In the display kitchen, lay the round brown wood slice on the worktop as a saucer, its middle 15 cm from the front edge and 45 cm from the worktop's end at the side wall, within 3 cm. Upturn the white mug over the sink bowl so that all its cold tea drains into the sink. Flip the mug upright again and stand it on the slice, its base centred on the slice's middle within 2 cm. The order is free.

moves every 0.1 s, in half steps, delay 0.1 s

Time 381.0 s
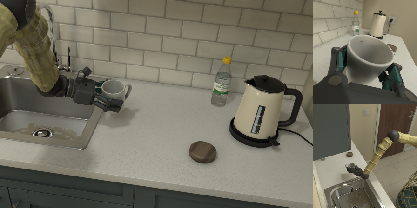C532 R485652496593531521518511402076e439545404

R599498455482500502500e563482474
R599498455488500501500e559484474
R599498455492500501500e557486473
R597498455e555490475
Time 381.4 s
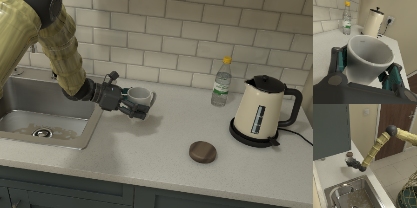C532 R507653486592534518519500402076e452542398

R599496455500502500500e555492473
R599496455500504500500e555496473
R597498455e553498475
R597498455500502500500e551496473
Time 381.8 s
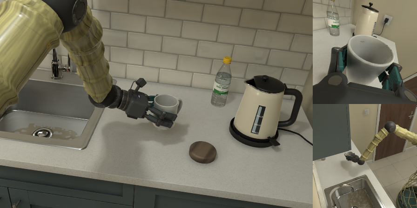C532 R530653477593535516517500401076e464540392

R597496457e551500473
R588500460502502500500e549506477
R578506463e542510482
R561520470500502498500e533518491
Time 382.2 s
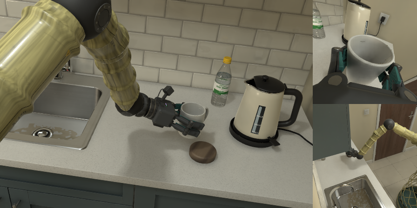C532 R550653469593535515515501401076e475541387

R542534478e526530503
R525538488e517532510
R511536493e509528511
R502526496e503522510
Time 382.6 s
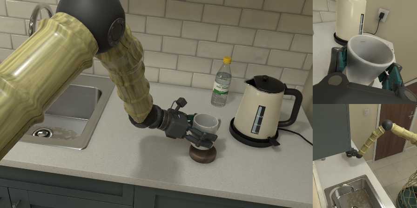C532 R557662466593534514515500401076e479547388

R498516498e503514506
R496506500
hold
hold
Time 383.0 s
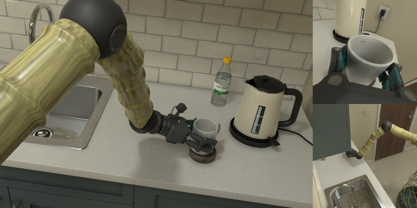C532 R557665466593534514515500401076e479549389

hold
hold
hold
R496496500498500500500
